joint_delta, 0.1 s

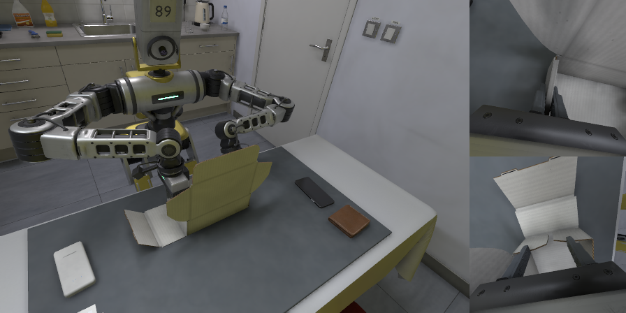R joints 99 36 -97 106 -84 86 -21, 422 -118 843, 3 1 -100, -100 -1 -3, 72. L joints 79 39 -88 125 50 -88 86, 436 110 804, 51 0 -86, 1 -100 0, 10. Torso joints 273. Base. Camera 932 -299 1412, -64 48 -59, 55 83 8

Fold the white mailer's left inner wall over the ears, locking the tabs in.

R483493488482496494489502 L483500471480477528500497 B500500500
